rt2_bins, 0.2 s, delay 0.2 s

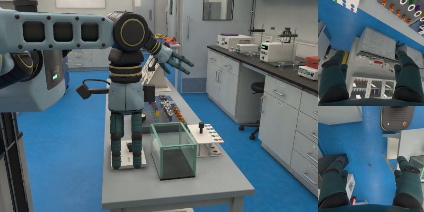R 349 -383 279, 0 0 -100, 0 100 0, 112, tips 19 -66 131, 19 66 131, -19 66 131, -19 -66 131. L 541 311 294, 72 29 -63, -49 86 -17, 112, tips 19 66 131, 19 -66 131, -19 -66 131, -19 66 131. Base. Camera 375 -918 540, 6 95 -32, 100 -7 0

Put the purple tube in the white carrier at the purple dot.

0 128 128 128 128 128 128 0 128 128 128 128 128 128 128 128 128 128 128 128 110 137 125 127 141 146 0 128 128 128 128 128 128 128 128 128 128 128 128 128 128 128
